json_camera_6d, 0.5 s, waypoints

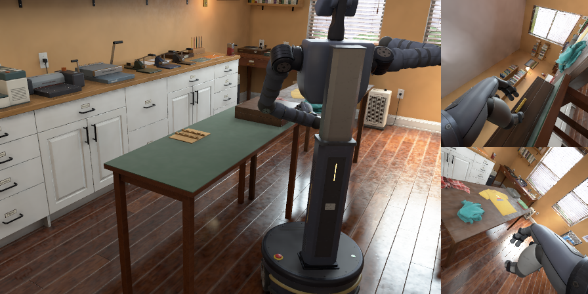R 877 -441 2292, -1 85 52, 12 -52 85, 39, tips 15 20 124, 24 74 126, 7 74 125, -10 40 66, -21 39 59. L 471 -207 2355, -45 11 89, -19 96 -22, 34, tips 15 -22 124, 24 -72 125, 6 -71 125, -10 -40 66, -21 -39 60. Base. Camera 1510, 3 -93 -37
{"right": {"position": [0.877, -0.441, 2.292], "rotation": [-0.993, -0.065, 0.096, 0.116, -0.519, 0.847], "gripper": 0.039, "thumb": [0.015, 0.020, 0.124], "index": [0.024, 0.074, 0.126], "middle": [0.007, 0.074, 0.125], "ring": [-0.010, 0.040, 0.066], "little": [-0.021, 0.039, 0.059]}, "left": {"position": [0.471, -0.207, 2.355], "rotation": [0.872, 0.265, 0.411, -0.188, 0.957, -0.219], "gripper": 0.034, "thumb": [0.015, -0.022, 0.124], "index": [0.024, -0.072, 0.125], "middle": [0.006, -0.071, 0.125], "ring": [-0.010, -0.040, 0.066], "little": [-0.021, -0.039, 0.060]}, "base": [0.000, 0.000, 0.000]}

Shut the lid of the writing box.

{"right": {"position": [0.877, -0.441, 2.292], "rotation": [-0.993, -0.065, 0.096, 0.116, -0.519, 0.847], "gripper": 0.039, "thumb": [0.015, 0.020, 0.124], "index": [0.024, 0.074, 0.126], "middle": [0.006, 0.074, 0.125], "ring": [-0.010, 0.040, 0.066], "little": [-0.022, 0.039, 0.059]}, "left": {"position": [0.499, -0.213, 2.296], "rotation": [0.907, 0.261, 0.330, -0.156, 0.937, -0.314], "gripper": 0.052, "thumb": [0.015, -0.012, 0.124], "index": [0.024, -0.081, 0.125], "middle": [0.006, -0.082, 0.125], "ring": [-0.010, -0.040, 0.066], "little": [-0.021, -0.039, 0.060]}, "base": [0.000, 0.000, 0.000]}
